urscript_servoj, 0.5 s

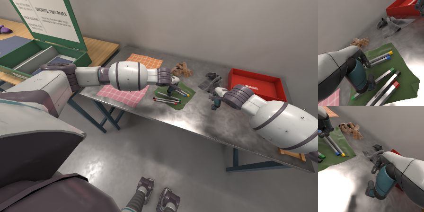R joints 71 47 -75 114 30 -69 63, 667 -122 68, 0 0 -100, 99 13 0, 15, tips 24 33 134, 26 83 135, 9 54 93. L joints 71 50 -78 111 30 -64 64, 676 155 38, 0 -1 -100, -99 10 0, 14, tips 24 -34 133, 26 -82 135, 9 -54 93. Torso joints 513. Base. Head 24 57. Camera 155 28 671, 49 22 -84, 41 -91 0
servoj([1.2465, 0.8257, -1.3074, 1.9888, 0.5240, -1.1999, 1.1010]) # right
rq_move(223) # right
set_thumb([0.024, 0.033, 0.134]) # right
set_index([0.026, 0.083, 0.135]) # right
set_middle([0.009, 0.054, 0.093]) # right
servoj([1.2479, 0.8649, -1.3536, 1.9337, 0.5191, -1.1107, 1.1191]) # left
rq_move(226) # left
set_thumb([0.024, -0.034, 0.133]) # left
set_index([0.026, -0.082, 0.135]) # left
set_middle([0.009, -0.054, 0.093]) # left
set_torso([0.513])
set_base([0.000, 0.000, 0.0000])
set_head([0.4212, 1.0014])

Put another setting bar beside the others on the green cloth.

servoj([1.2478, 0.8255, -1.3069, 1.9898, 0.5238, -1.2019, 1.1010]) # right
rq_move(222) # right
servoj([1.1612, 0.9168, -1.3429, 2.1193, 0.3808, -1.3425, 1.4054]) # left
set_thumb([0.024, -0.035, 0.133]) # left
set_index([0.025, -0.083, 0.135]) # left
set_middle([0.009, -0.054, 0.092]) # left
set_base([0.000, 0.000, -0.0001])
set_head([0.4196, 1.0009])
